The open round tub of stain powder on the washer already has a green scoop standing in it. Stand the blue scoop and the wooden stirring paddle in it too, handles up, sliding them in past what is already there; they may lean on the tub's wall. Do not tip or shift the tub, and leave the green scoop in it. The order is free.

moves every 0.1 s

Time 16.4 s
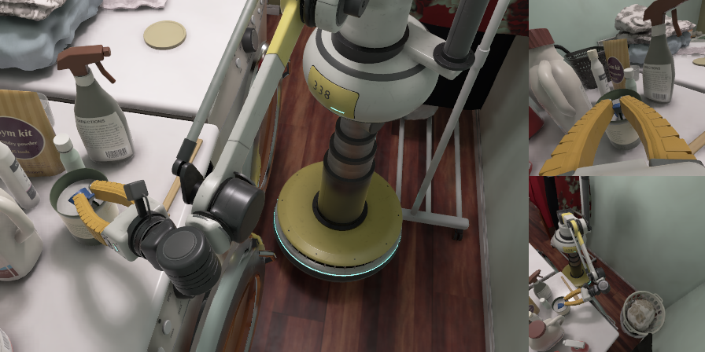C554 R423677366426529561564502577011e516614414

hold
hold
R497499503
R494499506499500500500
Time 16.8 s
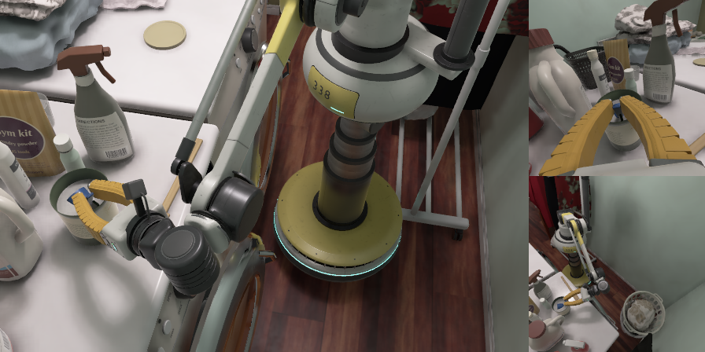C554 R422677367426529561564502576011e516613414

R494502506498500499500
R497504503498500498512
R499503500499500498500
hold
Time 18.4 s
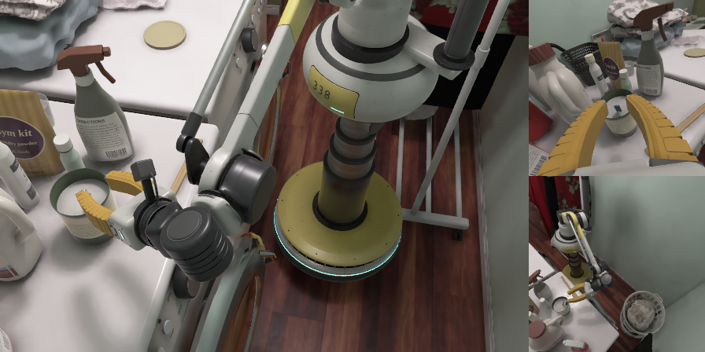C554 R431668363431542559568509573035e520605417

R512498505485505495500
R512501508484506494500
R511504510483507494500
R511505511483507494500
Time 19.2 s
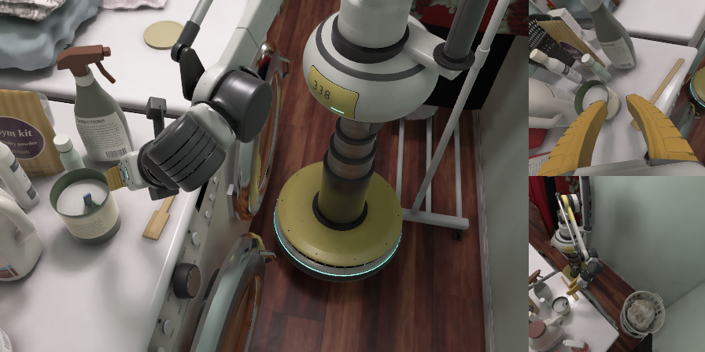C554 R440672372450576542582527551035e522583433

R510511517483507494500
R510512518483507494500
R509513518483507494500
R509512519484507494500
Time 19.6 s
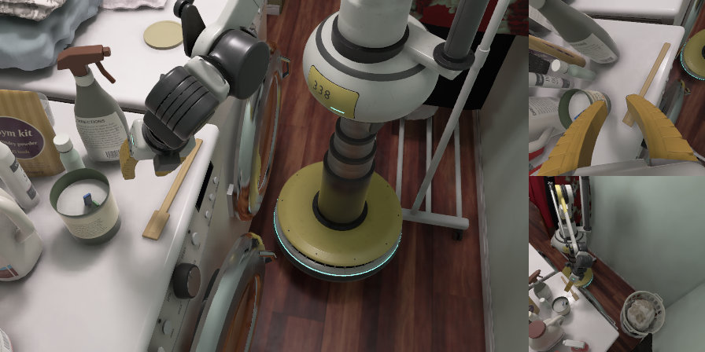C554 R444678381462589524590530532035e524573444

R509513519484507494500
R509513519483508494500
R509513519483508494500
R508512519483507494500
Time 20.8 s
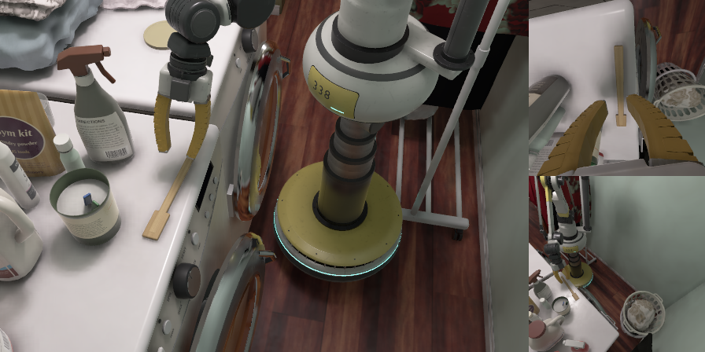C554 R454693403482591462598511481035e525562469

R506506511486507496500
R505505510487506496500
R503504507489505497500
R502503506492504497500
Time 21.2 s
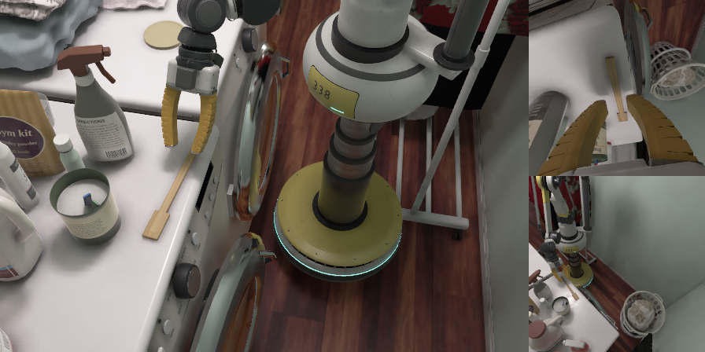C554 R456695407483583447596502471035e521563472

R502501503496502498500
hold
R500500500
hold
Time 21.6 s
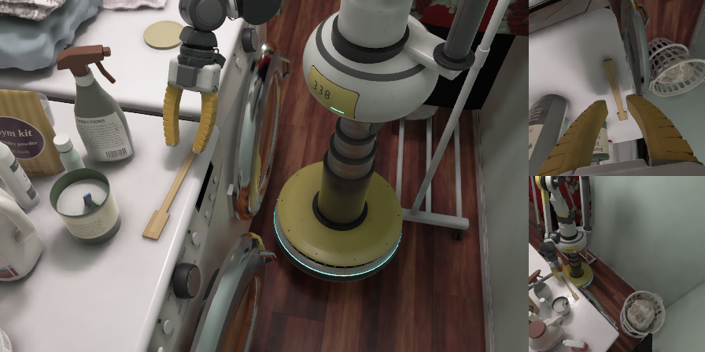C554 R456695408483582445596500470035e520563472

R499501500
R499505497
R499510494
R498514493
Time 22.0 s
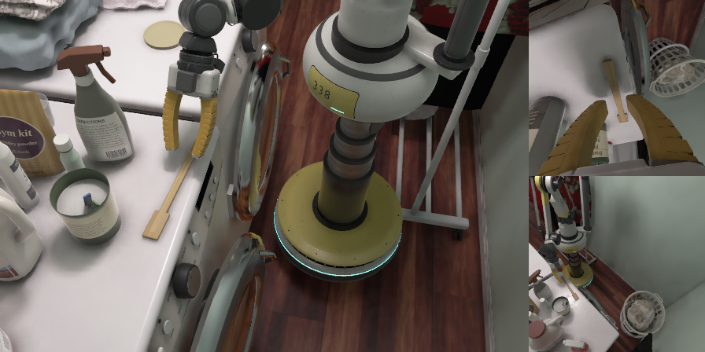C554 R456697406483582445596500471035e518564470

R498516493
R498516494
R499515495
R499511497
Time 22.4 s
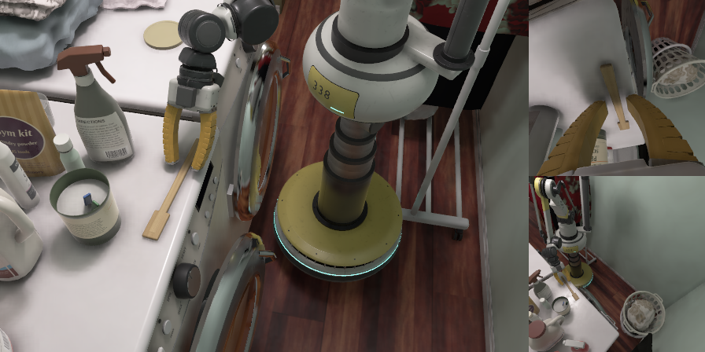C554 R455705404483582445596500470035e512569466

R499506499500500500473
R500503500
R500502500
hold
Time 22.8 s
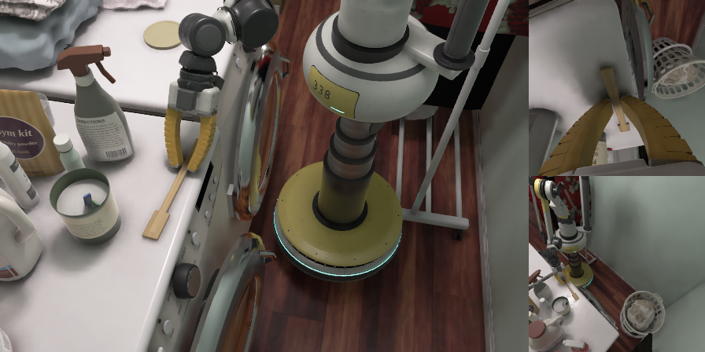C554 R455706403483582445596500470014e510570465

hold
hold
hold
hold
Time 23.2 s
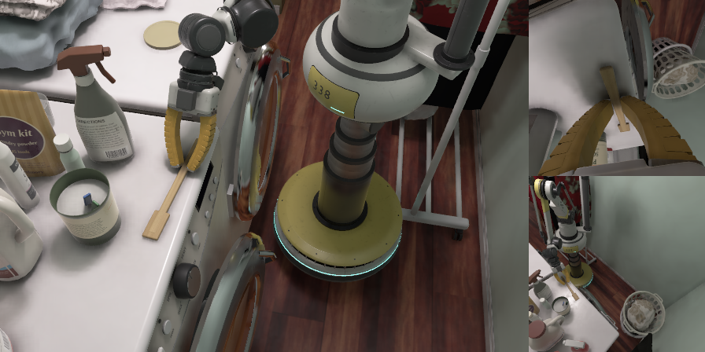C554 R455706403483582445596500470014e510570465

R500496500
R500489499501499501500
R499484498502497503492
R498482496503495505500
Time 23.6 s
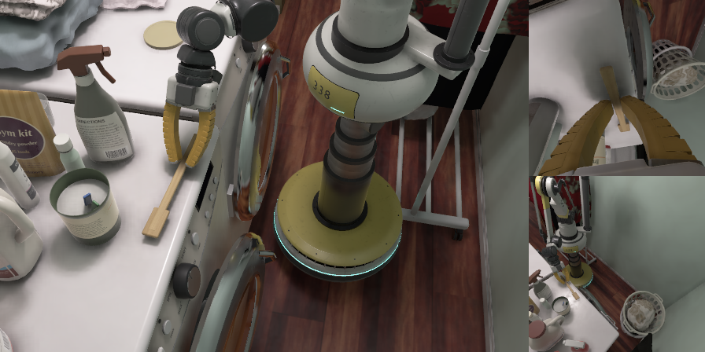C554 R455701403483583447596503474014e514568466

R496481494505492507500
R496480493506490509500
R495479491506488511497
R493477490507487512500
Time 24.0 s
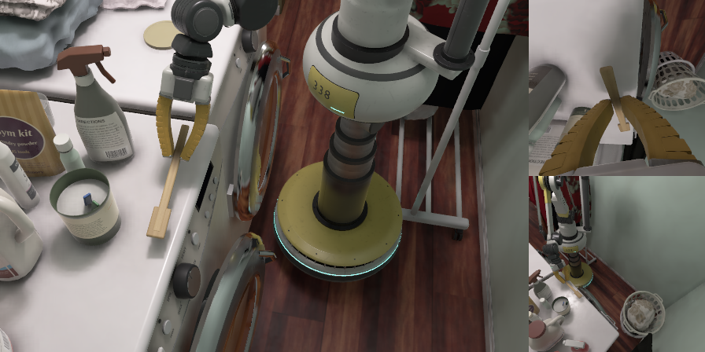C554 R453692399479585451598518491013e522563469

R492477489507487512497
R492477488507487512500
R492476487507487512500
R490475487507487512500
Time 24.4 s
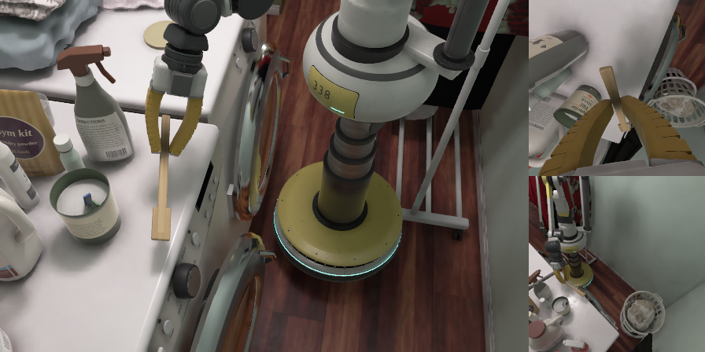C554 R449682394474586457593535513014e530560471

R489475487507487512495
R488475487507488512500
R487476487507488512500
R486476487507487512500
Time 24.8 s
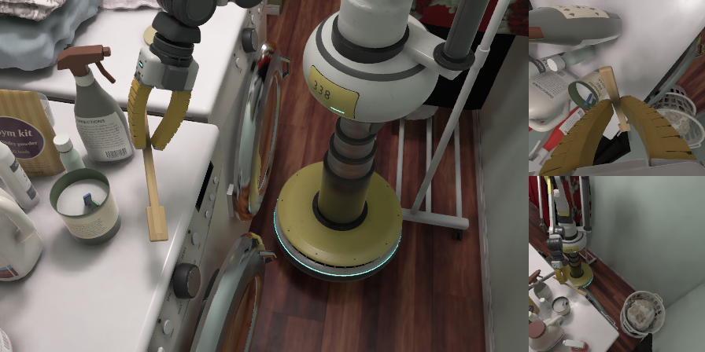C554 R444671388466586461581548535014e534558473

R485476487507487512500
R485477488507487512500
R484477487508487512500
R483477487507488512500
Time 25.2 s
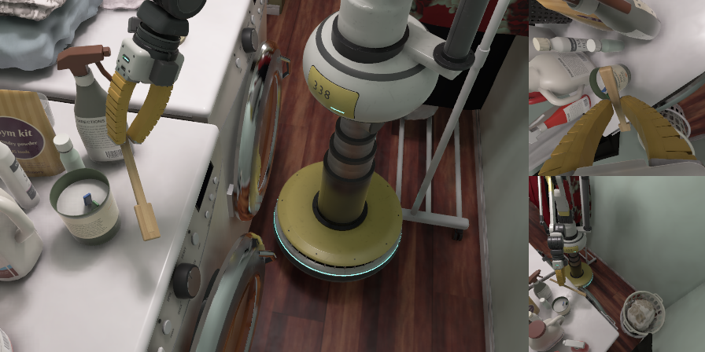C554 R437660383459584463563555555014e535558472

R483478488507488512500
R483478489507487512500
R483478488507487512500
R482479488507487512500
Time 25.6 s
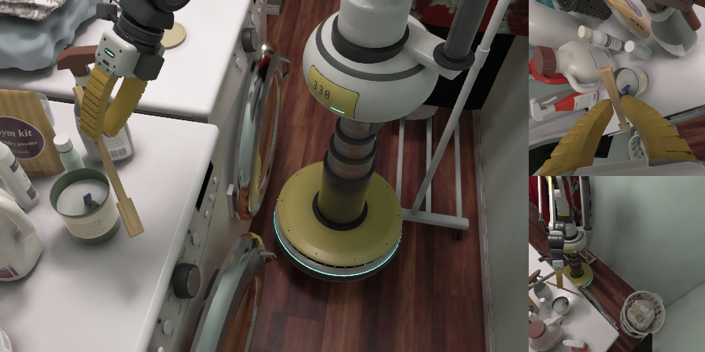C554 R430651377452580464541557571014e535558471

R483481489507488512500
R484481490506488512500
R484481490507487512500
R484482490507487513500
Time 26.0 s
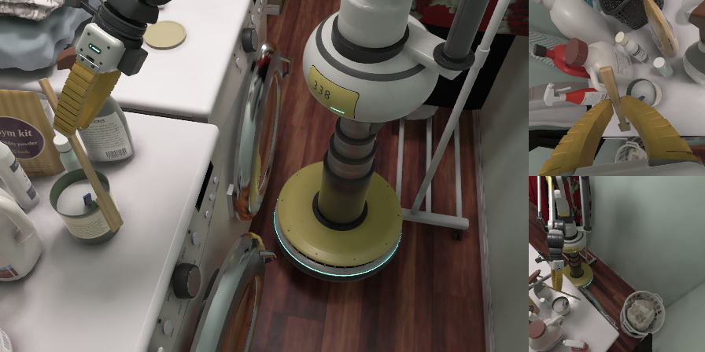C554 R423642373446575462516553583014e533559470

R485484490507488512500
R486484491507488512500
R486485492508487512500
R487487493508487513500
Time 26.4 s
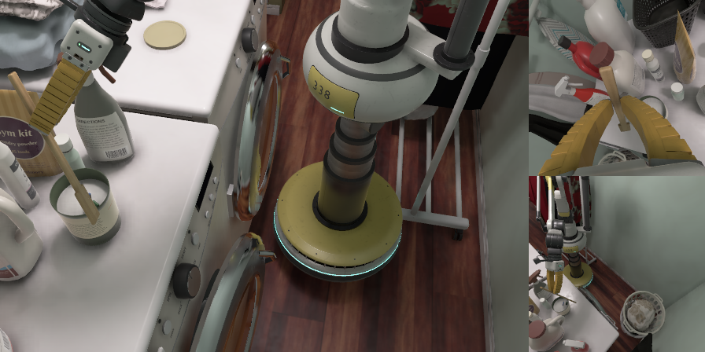C554 R417636369440569460490544589014e532560468

R488489493507488513500
R490490494507488512500
R491492495508488512500
R492494496509488512500
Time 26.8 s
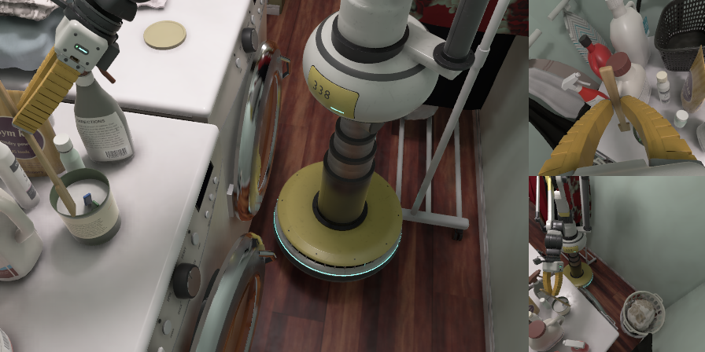C554 R413632367436563456470532590014e531560468

R493497497509488512500
R495500498510489511500
R497503499510490510500
R500506500509490509500
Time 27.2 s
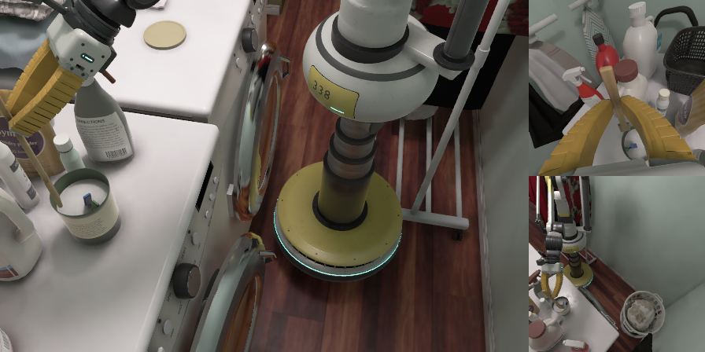C554 R411632365433558454449510586014e530561467

R502507501508492507500
R503507502507494504500
R503505501
R501502501502499500500
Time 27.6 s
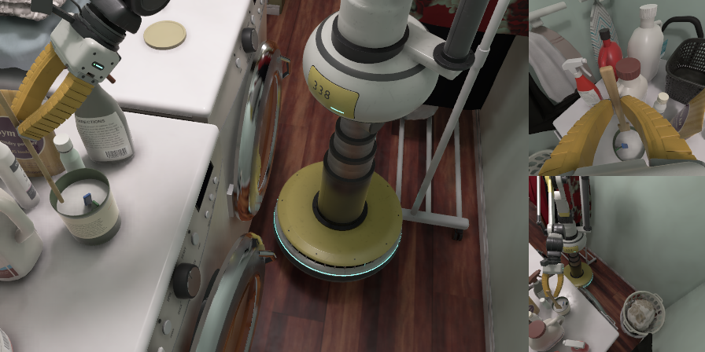C554 R412635366433558453443500582014e530561467

hold
hold
R498500500500505499500
R497500501499510499500
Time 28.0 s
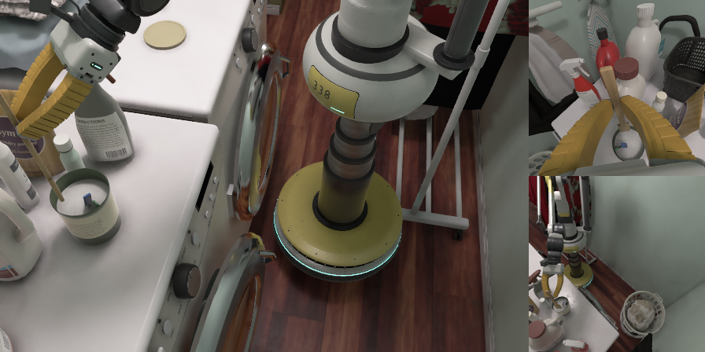C554 R411635366432559457446500584014e530561467

R498506500500508500500
R499514500
R498522500
R498528499500500499500
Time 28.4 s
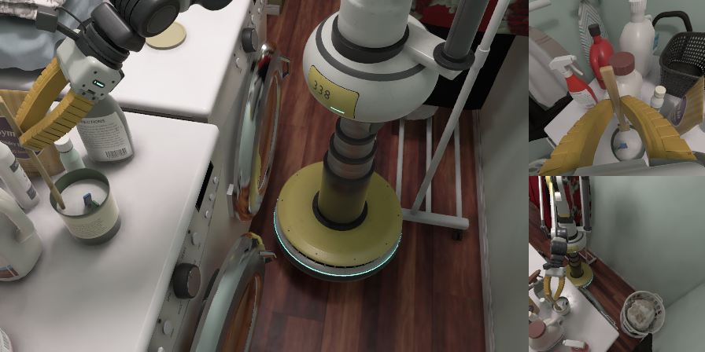C554 R410642366430559460451500587014e528562464

R498531498501500498500
R499531499
R499530500501500498500
R499527500
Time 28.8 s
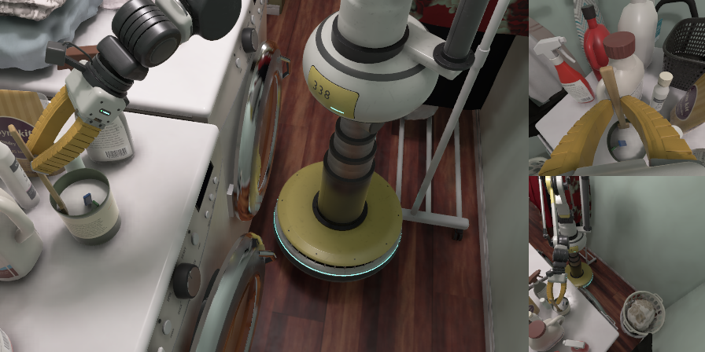C554 R410655366431560461451500587014e523566459

R499524499501500498500
R499521499
R499515499501500498500
R499511499502500498500
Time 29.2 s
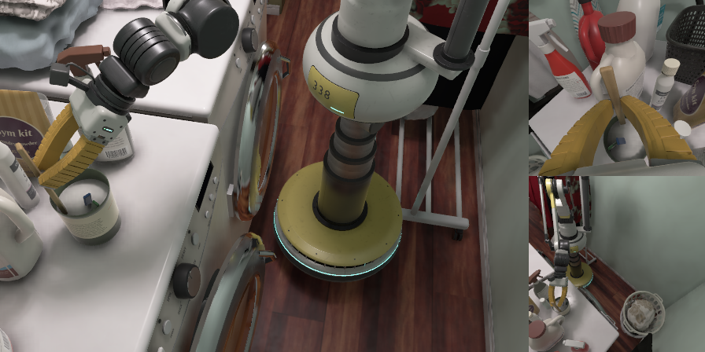C554 R409663365432562461451500587014e520569456

R499506499
hold
hold
hold
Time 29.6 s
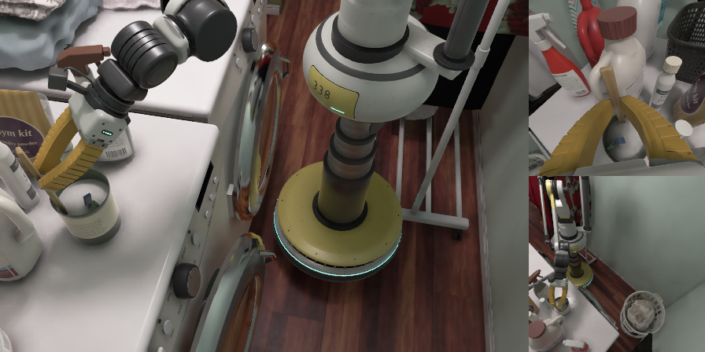C554 R409664365432563462451499587014e519570455

R500500500500500500520
hold
hold
hold
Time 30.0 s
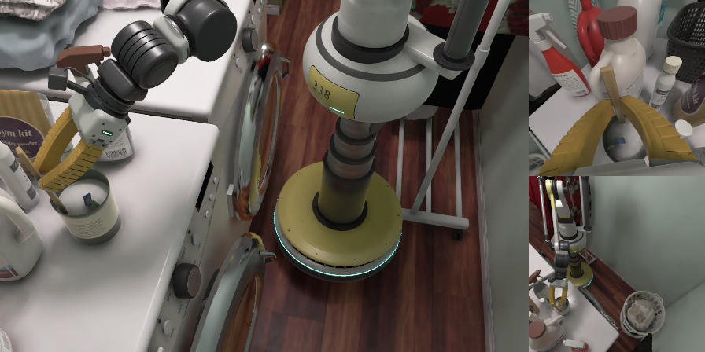C554 R409664365432563462451499587020e519570455

hold
hold
R501500500
R504498502
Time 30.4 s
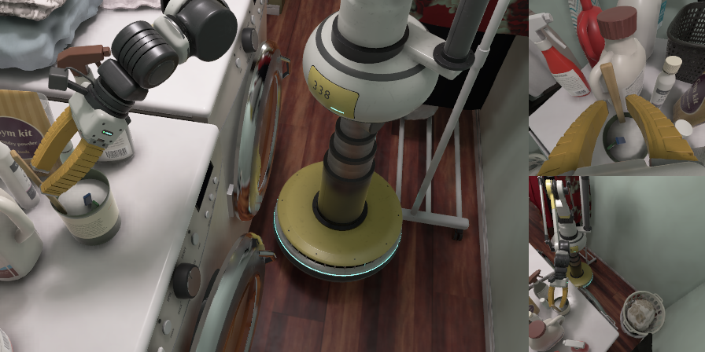C554 R409664365432563462451499587033e519569455

R508495505500500500527
R514492508
R520489510500500500540
R525486513500500500540
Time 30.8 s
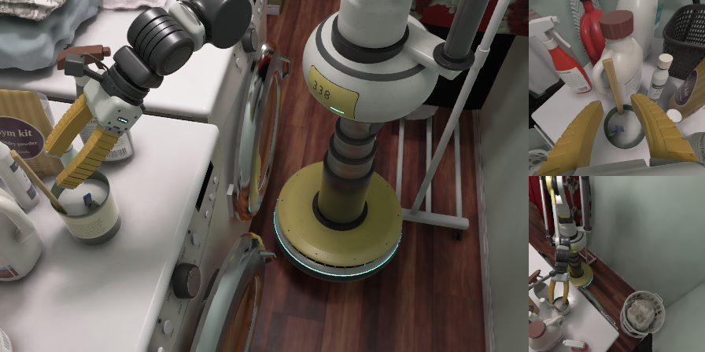C554 R415661368432563462451499587051e524566459

R528485515500500500540
R527485515500500500538
R524487513
R518490509
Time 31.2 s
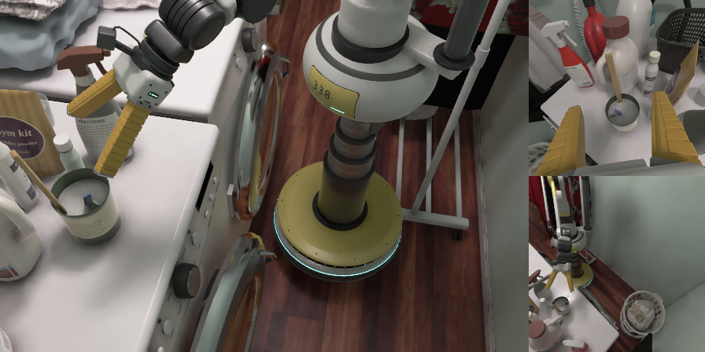C554 R426655375432563462451499587111e533560467

R512493506
R506497503
hold
R500500500
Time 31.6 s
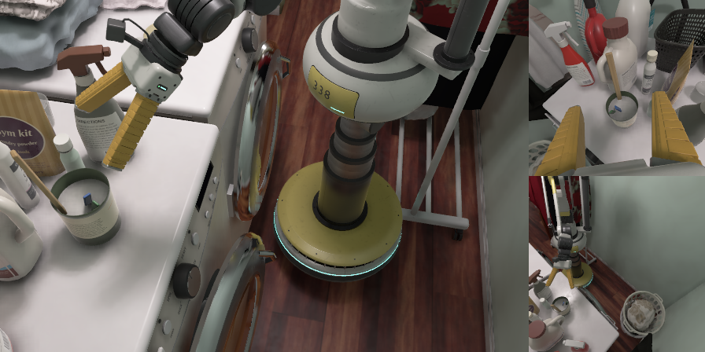C554 R429653376432563462451499587111e536558470

R500500500
hold
hold
hold
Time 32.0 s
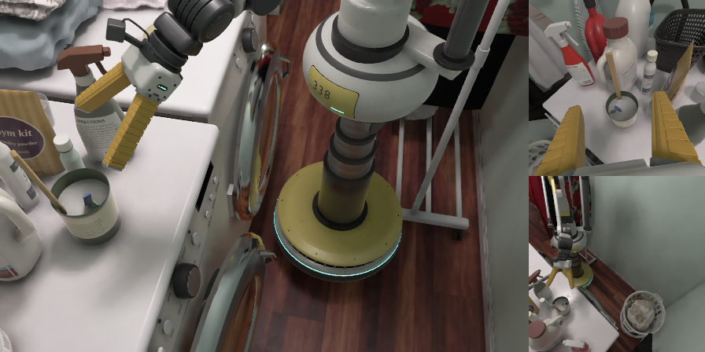C554 R430653377432563462451499587111e536558470

hold
hold
hold
hold
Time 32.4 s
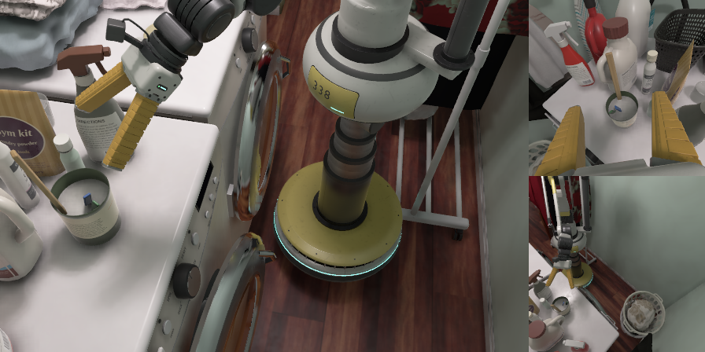C554 R430653377432563462451499587111e536558470

hold
hold
hold
hold
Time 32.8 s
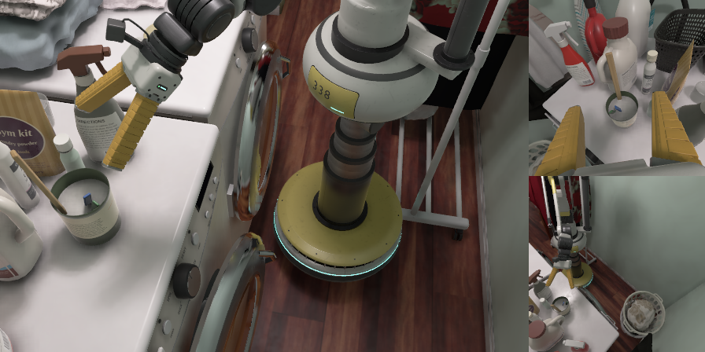C554 R430653377432563462451499587111e536558470

done
